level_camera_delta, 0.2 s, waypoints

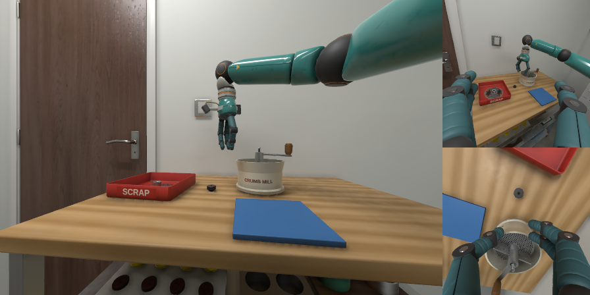R 23 -8 485, 3 100 1, -27 0 96, 41, tips 0 -30 146, 12 28 147, -12 28 146. L -308 -176 145, 59 7 81, 81 -8 -58, 126, tips 0 75 145, 12 -74 147, -12 -74 147. Base. Head -25 0. Camera 142, 0 0 100, 100 0 0

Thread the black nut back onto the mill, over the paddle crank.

R464531496499488502499t500501499i500500500m500500500 L500500500 B500500500 E500500
